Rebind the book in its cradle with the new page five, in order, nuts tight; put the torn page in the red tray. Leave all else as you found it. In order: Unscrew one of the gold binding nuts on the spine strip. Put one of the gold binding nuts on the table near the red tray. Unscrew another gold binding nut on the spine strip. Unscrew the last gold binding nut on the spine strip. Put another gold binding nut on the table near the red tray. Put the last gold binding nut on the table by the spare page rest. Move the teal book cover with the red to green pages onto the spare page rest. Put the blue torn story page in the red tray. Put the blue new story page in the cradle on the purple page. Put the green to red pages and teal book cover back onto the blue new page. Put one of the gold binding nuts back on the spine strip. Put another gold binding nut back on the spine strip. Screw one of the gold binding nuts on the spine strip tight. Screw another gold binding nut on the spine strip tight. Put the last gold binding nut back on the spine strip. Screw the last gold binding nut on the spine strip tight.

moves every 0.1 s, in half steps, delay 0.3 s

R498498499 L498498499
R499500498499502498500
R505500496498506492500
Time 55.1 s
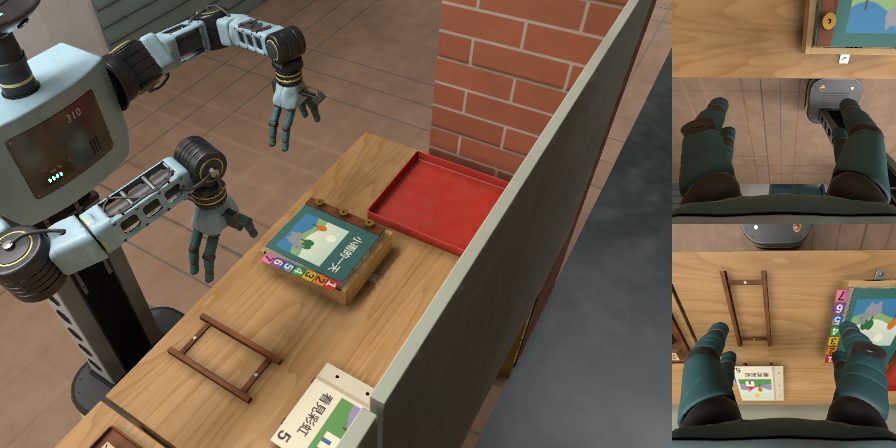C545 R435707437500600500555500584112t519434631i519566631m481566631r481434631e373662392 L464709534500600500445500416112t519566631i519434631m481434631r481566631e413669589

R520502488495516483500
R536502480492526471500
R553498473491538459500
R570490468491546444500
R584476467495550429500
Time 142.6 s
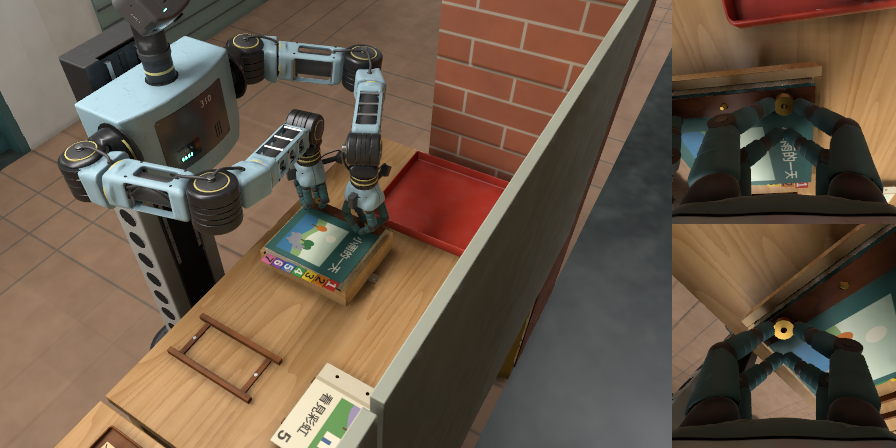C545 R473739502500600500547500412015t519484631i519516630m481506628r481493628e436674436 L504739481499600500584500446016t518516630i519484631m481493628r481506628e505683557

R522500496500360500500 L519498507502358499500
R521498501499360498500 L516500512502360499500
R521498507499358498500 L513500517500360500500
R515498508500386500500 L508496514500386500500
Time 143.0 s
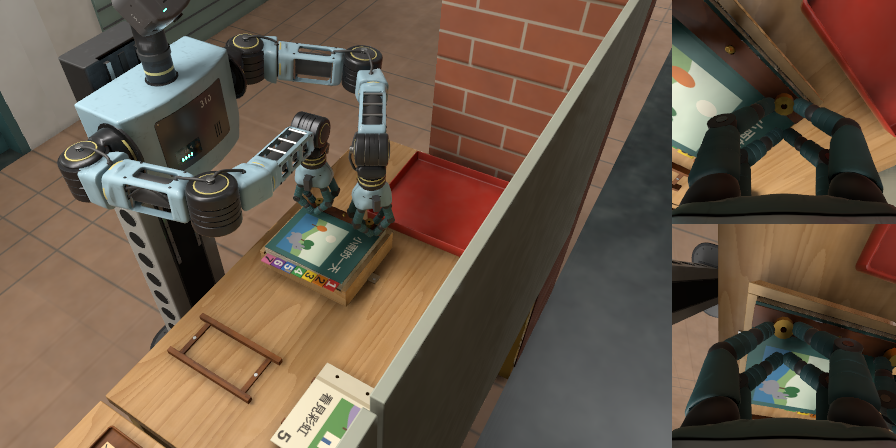C545 R477739499499600500600501492015t519484631i519516630m481506628r481493628e436675436 L509739481500600500591500542016t518516630i519484631m481493628r481506628e505684557

R507494504500432500500 L505494509500432500500
R501492502i500491497m500497499r500503499 L501492504
R499490498 L498490501
R498490499t499505499i500495499m500501501r500499501 L496490499t500496499i500509496m500499500r500502500
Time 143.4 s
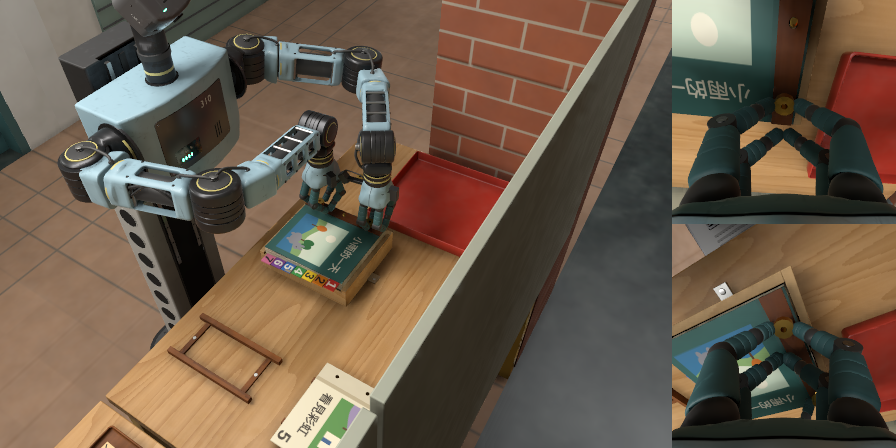C545 R481739500500600500579500562015t519484631i519516630m481506628r481493628e437675438 L511739483500600500539500592016t518516630i519484631m481493628r481506628e505685559

Rt499503499i500497499m500503501r500497501 Lt500498500i500506498m500496502r500504502
Rm500503501r500497501
Rt500503499 Lm500497501r500503501
hold
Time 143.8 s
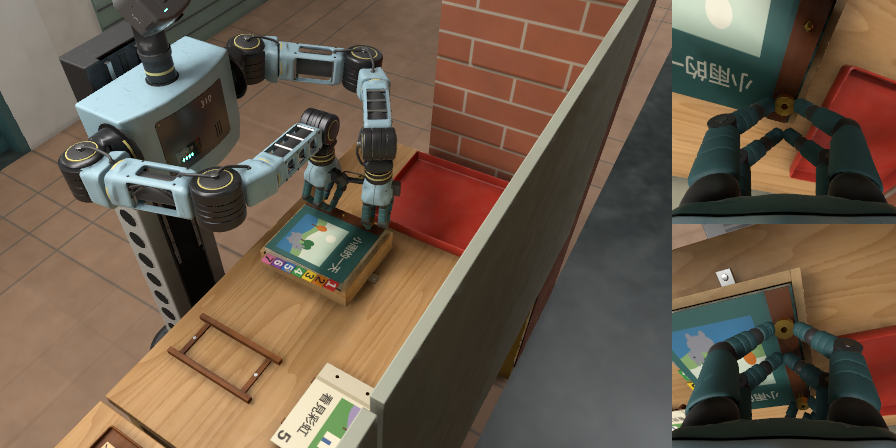C545 R481737500500600500571500571016t519484631i519517631m481506628r481492628e437675439 L512738484500600500527500596016t518517630i519484631m481492628r481507628e505684560

hold
R487500454500514500500 L485498529500542500500
R477500409500530500500 L473498561500582500500
R469498378500540500500 L464498582499610498500
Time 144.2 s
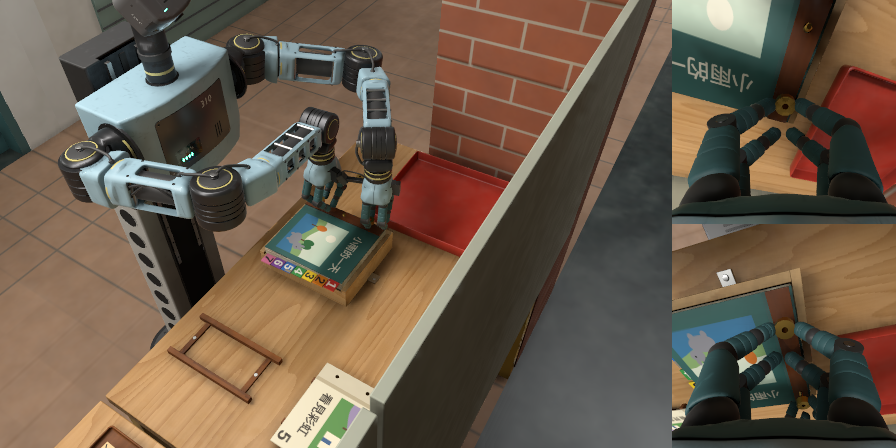C545 R481737500500600500571500570017t518485631i519518631m481509629r481490629e437674438 L512737484500600500528500596017t518518631i519485631m481489629r481510629e505684560

R467498372500542500500 L459498586500616500500e489488588
R467498372500540500500i500495498 L456498591502618499500t500495498m500501499r500499499
R470500374500540500500t500504499i500493498m500498500r500501500 L455500595502618499500i500507498m500502499r500498499
R470500374500542500500r500502500 L454506597502618499500t500494498i500508497m500503499r500497499
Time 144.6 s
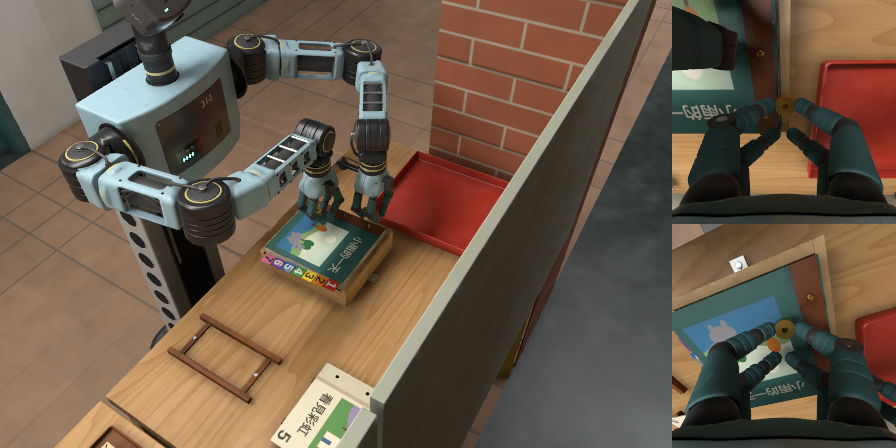C545 R478737488500600500581500559017t518485631i519518631m481509629r481489629e432674427 L508737492500600499563500577017t518518631i519485631m481489629r481511629e504684569

R468498374499542502500t500505499i500492498m500497499r500503499 L454516597502618501500i500510497r500497499
R468498374499542502500t500506498m500497499r500503499 L457540586502618501500
R468500374499542502500i500491497 L461564571502618501500
R468502374498542501500 L469584554502616499500i500509497
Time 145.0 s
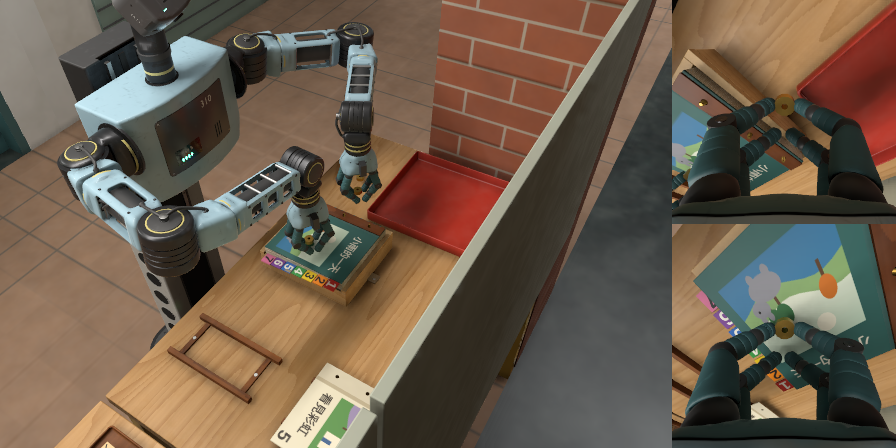C545 R473737464501600500593499537016t518485631i519517631m481508629r481490629e419673411 L501738509501600499599499514016t518517631i519484631m481490629r481509629e500682586

R468506376498540501500 L476590540502610499500
R472530389500540500500 L483572523500576500500
R475558407500540500500 L491546511500538500500
R478588434498542501500t500504499i499493498m500501500r500501500 L497522503
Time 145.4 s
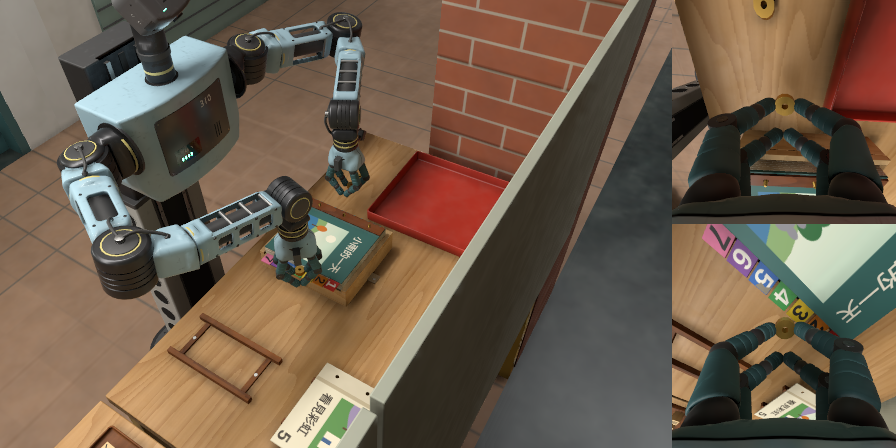C545 R468737442500600500599500511016t518485631i519517631m481506628r481492629e403673400 L494748523500600500582500443016t518517631i519485631m481491628r481507628e493683599

R483600459498540501500i499492498m500499500 Lt500495499i500508498m500499501r500501501
R490582480498526501500t500505498i499491497 L500502500t500497499i500506498m500497501r500503501
R495552495i499491497 Li500504499m500498501r500502501
R498524501i499491497 L498500501t500499500i500502500m500500499r500500499
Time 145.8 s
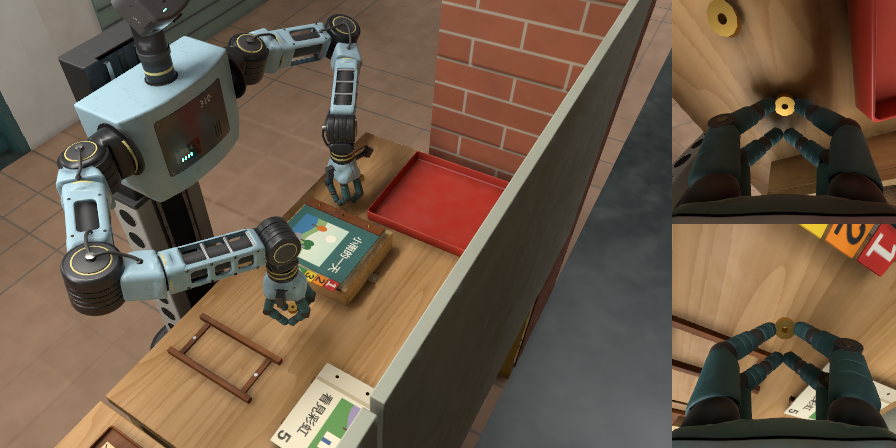C545 R463746424500600500599500485016t518485631i519517631m481506629r481492629e393677396 L492758526500600500559500419016t518517631i519485631m481491628r481507628e492685600

R499510502t500504499i499493498m500500499 Lt500501500i500499500
Rt500503499i499495498m500502500r500498500 Lt500503500i500497500m500498500r500502500
Rt500502500i499496499 Lt500505499i500495499m500495500r500505500
R498500501t500501499i500499499m500500501r500499500 Lt500506500i500492500m500490502r500511502
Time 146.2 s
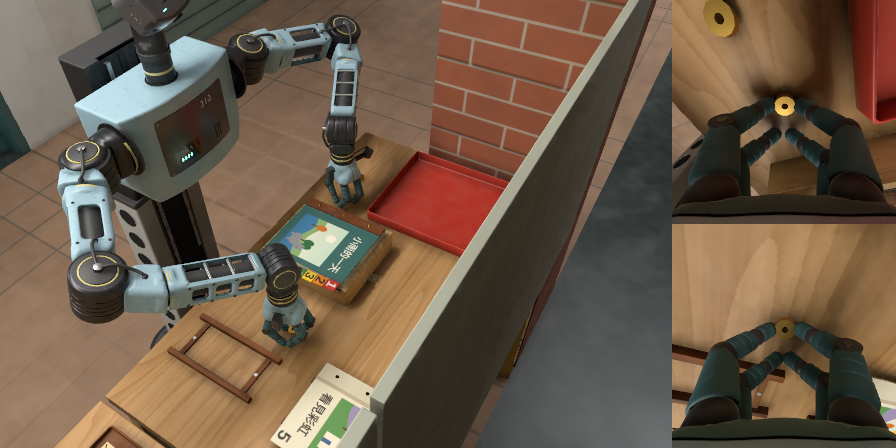C545 R462758421499600500597501474016t518485630i519517631m481506629r481492629e393682396 L492759526500600500559500419017t518517631i519484632m481490629r481509629e492685600

Rt500499500i500501500 Lt500503500i500493499m500490502r500511502
Rt500497500i500503500m500502500r500498500 Li500496500m500492502r500509502
Rt500495500i500505500m500505500r500496500 Li500499500m500495501
Rt500493500i500507500m500513501r500489501 Lr500503501
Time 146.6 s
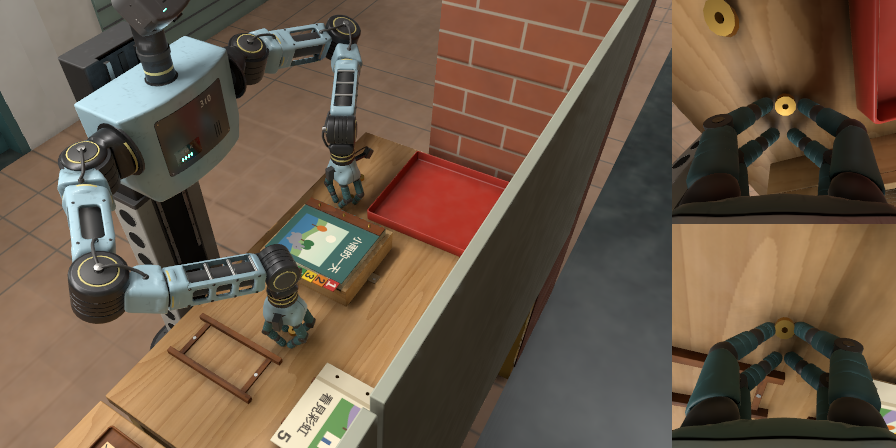C545 R462759421499600500597500474017t518484631i519518631m481508629r481490629e393682396 L492759526500600500559500419027t518522630i519480631m481486629r481513629e492685600

Rt500496500i500503500m500513501 Lr500502501
Rt500498500m500510501r500492501
Rr500495501 Lm500499500
Rm500503501
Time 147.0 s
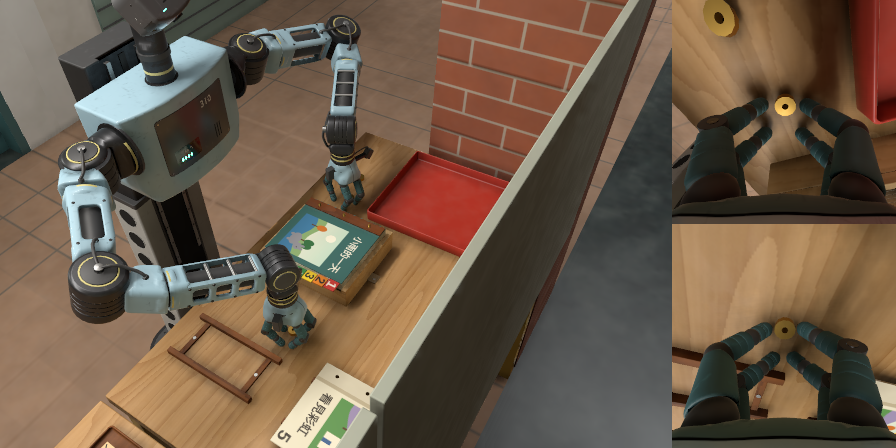C545 R462759421499600500597500474029t518478631i519523631m481515630r481484630e393682396 L492759526500600500559500419031t518524631i519476631m481478631r481522631e492685600

hold
hold
hold
hold
hold
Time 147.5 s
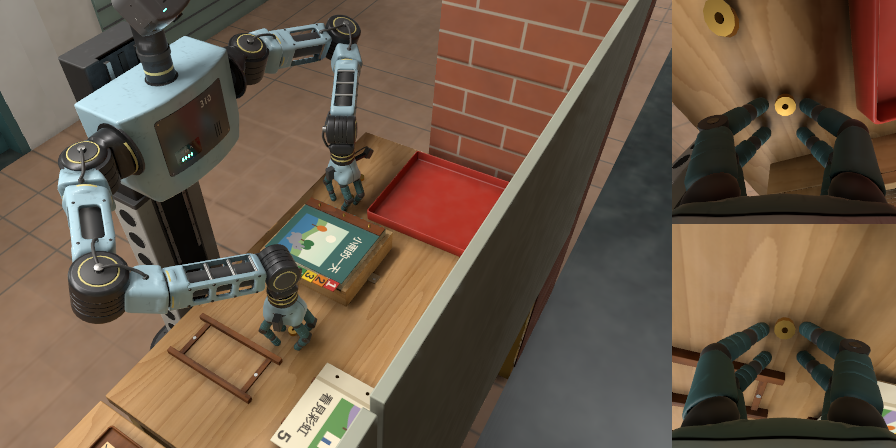C545 R462759421499600500597500474030t518477631i519524631m481523631r481477631e393682396 L492759526500600500559500419031t518524631i519476631m481477631r481523631e492685600

R499500502
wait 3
R497460505502510499500t500504500i500495500m500495500r500504500e495478497 L495476504502544493500t500506500i500494500m500493500r500507500e504484499
R495422512504518499500 L493452506505588486500t500518500i500482500m500481500r500519500e501480502
R492400523505524496500t500504500i500495500m500495500r500504500 L507438502505618482500t500518500i500482500m500481500r500519500
R492404538506524498500t500504500i500495500m500495500r500504500 L525436493503624481500
R491430558506524498500t500504500i500495500m500495500r500504500 L541436485499624480500t500505500
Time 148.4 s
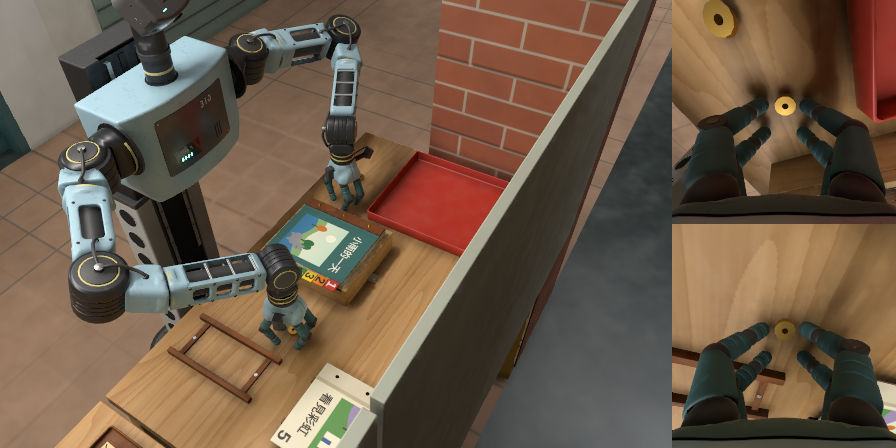C545 R462757422500600500596500472028t518478631i519523631m481522631r481478631e393681396 L492758526501600500553500415033t518525631i519475631m481476631r481524631e492685600

R493460574504522499500t500504500i500495500m500495500r500504500 L547440481495624481500
R492484579504520499500t500504500i500495500m500495500r500504500 L535448478491624482500
R493496572504516499500t500504500i500495500m500495500r500504500 L520458476487626483500i500499500
R492500560504512499500t500504500i500495500m500495500r500504500 L499472473484626486500
